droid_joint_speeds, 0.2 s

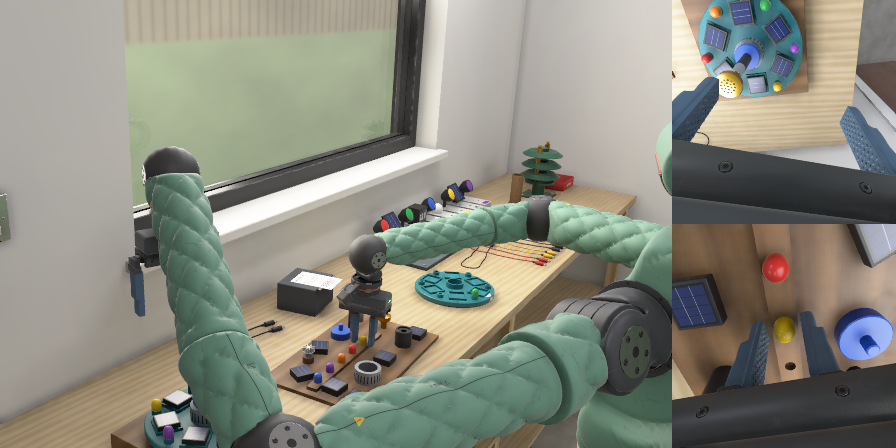R joints 86 10 -92 96 85 -87 146, 689 196 32, 0 0 -100, 87 50 1, 30. L joints -15 87 42 105 94 -117 14, 545 715 310, 0 0 -100, 0 100 0, 110. Torso joints 557. Base. Camera -465 1154 804, 76 -57 -31, -59 -81 4

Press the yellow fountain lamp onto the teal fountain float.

[0.00, 0.00, 0.00, 0.00, 0.00, 0.00, 0.00, 1.00, 0.00, 0.00, 0.00, 0.00, 0.00, 0.00, 0.00, 0.00, 0.000, 0.000, 0.000, 0.00]
